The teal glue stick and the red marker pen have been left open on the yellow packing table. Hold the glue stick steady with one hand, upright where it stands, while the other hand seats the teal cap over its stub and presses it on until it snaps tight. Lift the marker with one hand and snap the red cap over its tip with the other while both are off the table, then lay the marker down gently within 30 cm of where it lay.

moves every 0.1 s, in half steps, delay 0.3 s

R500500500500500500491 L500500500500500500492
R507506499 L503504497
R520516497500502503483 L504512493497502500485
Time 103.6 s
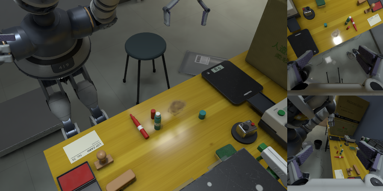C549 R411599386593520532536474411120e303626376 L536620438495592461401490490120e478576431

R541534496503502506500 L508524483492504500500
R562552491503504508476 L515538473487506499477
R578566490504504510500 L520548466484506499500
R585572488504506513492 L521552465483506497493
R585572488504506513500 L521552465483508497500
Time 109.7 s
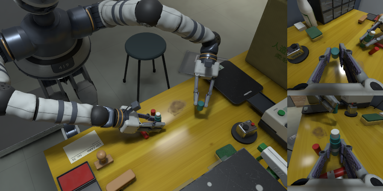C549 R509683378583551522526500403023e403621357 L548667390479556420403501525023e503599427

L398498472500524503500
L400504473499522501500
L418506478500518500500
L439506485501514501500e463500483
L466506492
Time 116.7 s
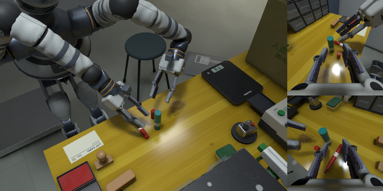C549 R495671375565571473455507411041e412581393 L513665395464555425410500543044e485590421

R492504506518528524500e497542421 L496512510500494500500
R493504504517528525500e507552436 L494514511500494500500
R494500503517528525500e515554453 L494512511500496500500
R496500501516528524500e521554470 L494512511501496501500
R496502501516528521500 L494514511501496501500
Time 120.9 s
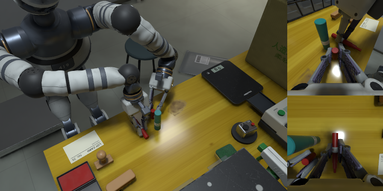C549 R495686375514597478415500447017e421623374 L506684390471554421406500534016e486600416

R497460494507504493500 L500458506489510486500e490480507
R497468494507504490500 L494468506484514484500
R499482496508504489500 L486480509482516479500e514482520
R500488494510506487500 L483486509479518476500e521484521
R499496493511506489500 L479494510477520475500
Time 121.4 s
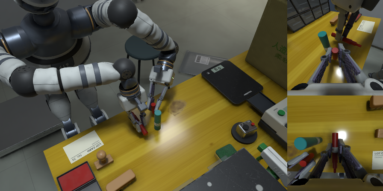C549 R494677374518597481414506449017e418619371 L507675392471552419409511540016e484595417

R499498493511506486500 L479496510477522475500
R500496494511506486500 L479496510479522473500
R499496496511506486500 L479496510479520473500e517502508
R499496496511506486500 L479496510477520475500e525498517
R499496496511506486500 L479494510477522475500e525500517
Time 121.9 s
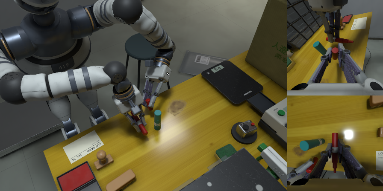C549 R494675372528595488413520455017e412619364 L502672394467542415422539549016e488593420

R499496496511506486500 L479494510479522473500e526494523
R497496494511506486500 L479494510479520473500e524496521
R499496493511506486500 L479496510477520475500e520500514
R499496493511504486500 L479494510479522473500
R499498496513504487500 L479496510479522473500e520500517
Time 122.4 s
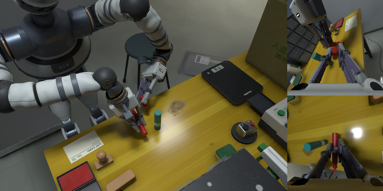C549 R494674371540592495414535462017e406621359 L496671396461534414444565551016e493593424

R499494496511506486500 L479494510479520473500e521496521
R500496494511506486500 L479496510476520473500
R499498493511506486500 L477496511479522473500
R499496493511506486500 L479496510479522473500
R499496496510506487500 L479494510479522473500
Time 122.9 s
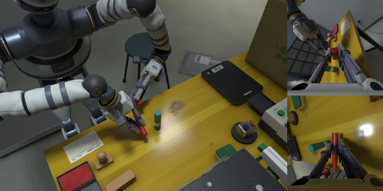C549 R493673370551586502418549471017e399624354 L491670399453527416471585544016e498592428

R499496496510506487500 L479496510477520475500
R499496496511506486500 L480496509479520476500e513494518
R499498496508504489500 L484498501483516480500e511494517
R500498497506502492500 L493500493487512484500e504496507
L501502482493506490500
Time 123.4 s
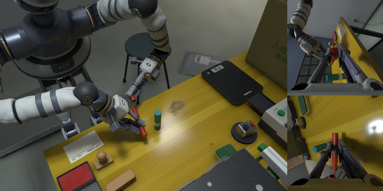C549 R493672368561579507423561480017e392628350 L485669402444523420499596528016e499593429

L506504477
L507502482
L506502489
L504502493
hold
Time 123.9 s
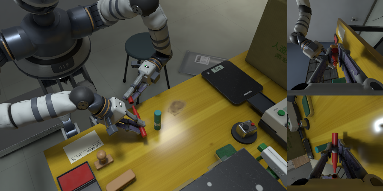C549 R493671368565575509426566483017e389630349 L484669398440522423510597520016e500592430

L500500497
hold
hold
hold
L501500499501502501500
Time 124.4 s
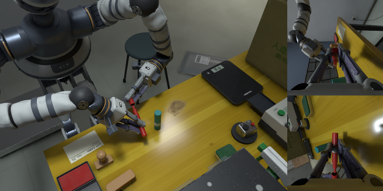C549 R493671368565575509426566483017e389630349 L485669397441522423510597520016e500593430

L501502496
L504504490501502501500
L506504486
L507504482
L508502480500500500500
L507502482
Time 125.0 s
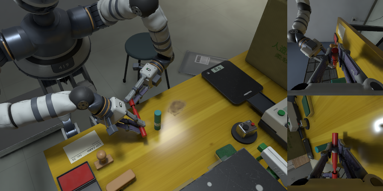C549 R493671368565575509426566483017e389630349 L486670396439522424510597521016e500593429

L506502486
L504502490
L503502494
hold
L501500499
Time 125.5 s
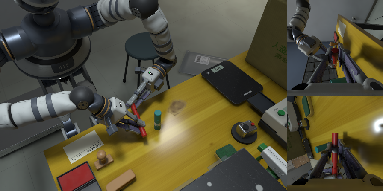C549 R493671368565575509426566483017e389630349 L487670391439522424510597521016e500594428

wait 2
L500500497
L501502493
L504502487e493504490
L506502483
L507502482
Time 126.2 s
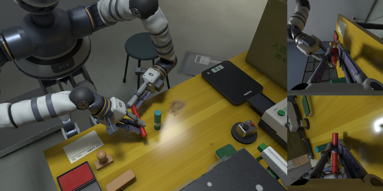C549 R493671368565575509426566483017e389630349 L488670390439522424510597521016e500594428

L506502483
R500500503503500500500 L507502484
L506502486
hold
L503502494
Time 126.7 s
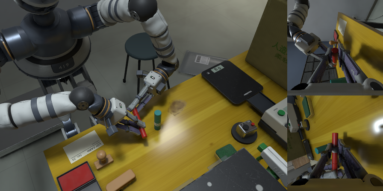C549 R493671367565575508426566484017e389630349 L489671387439522424510597521016e499595427

L500500503
R499498510 L497498508
L496498510
R500500500 L496498510
hold
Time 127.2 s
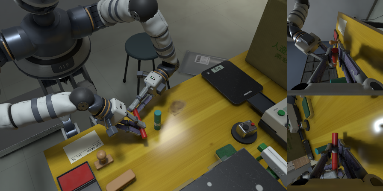C549 R493672367565575508426566484017e389630349 L489671387439522424510597521016e499596427

hold
L499500504500502500500
hold
R500500494
R500500497 L499500501
R499500499 L500500500500502500526
hold
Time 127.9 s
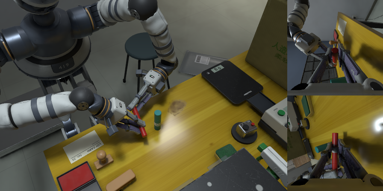C549 R493671368565575510426566484017e389630349 L489671388440523424510597521016e499595427

hold
hold
hold
hold
hold
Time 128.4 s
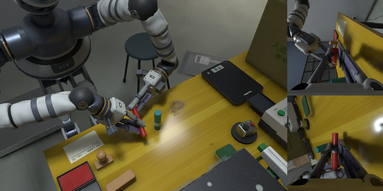C549 R493671368565575509426566484017e389630349 L489671388439523424510597521016e499595427

hold
L501500501
L507498510
L516494521
R499500501497500503500 L531488540e516496518
R497504503493500510500 L544482555e521494527
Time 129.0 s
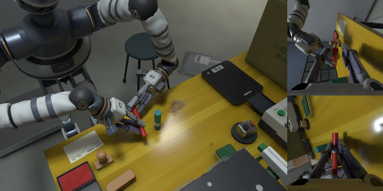C549 R493671368565575509426566484017e389630349 L489671388439523424510597521042e499595427

R494508503489500520500 L550476561e524492532
R493510504485500527500 L548472559e523490534
R490510504482500533500 L537478545
R489512503480500534500 L523486528
R489512503480500534500 L510494513
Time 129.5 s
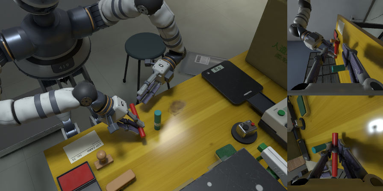C549 R492673368558581505421558481017e392628350 L498666400439523424510597522042e504593433

R487514504480500534500 L504498504
R489512506479500535500
R489512503479500535500
R490514504480500531500
R492520503483500528500
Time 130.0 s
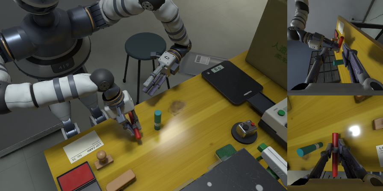C549 R489676369532594490408528473017e404620357 L503664406439523424510597521042e506592437

R494526503489500520500
R496532501493500510500
R497532500496498504500
R500526500
R501516501500500500500
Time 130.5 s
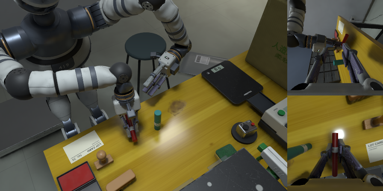C549 R487681370509597476404501471017e416618368 L503664406439523424510597521042e506592437

R499508501
hold
R500502500
hold
hold
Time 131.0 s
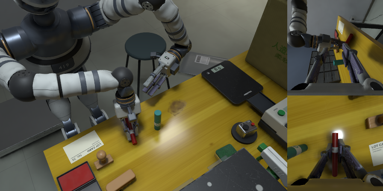C549 R486686370508597475404500470017e417621369 L503664406439523424510597521042e506592437

R500500500500500500527
hold
hold
hold
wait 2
R500498500
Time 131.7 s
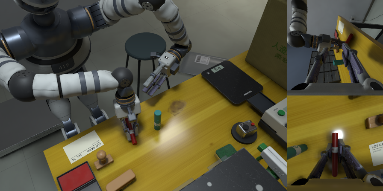C549 R487686370508597475404500470021e417621369 L503664406439523424510597521042e506592437

R500492503
R499480504
R497462508500500497500
R493448510503498492500
R490442510506496483500
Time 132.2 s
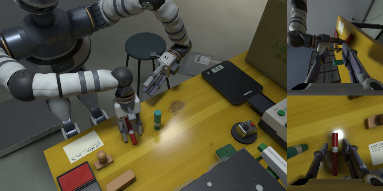C549 R487685370508597475404500470044e417621369 L503664405439523424510597521042e506592437

R486442509508492475500
R483442506510490467500
R483442503511490466500
R483444503513490465500
R486448503513490467500
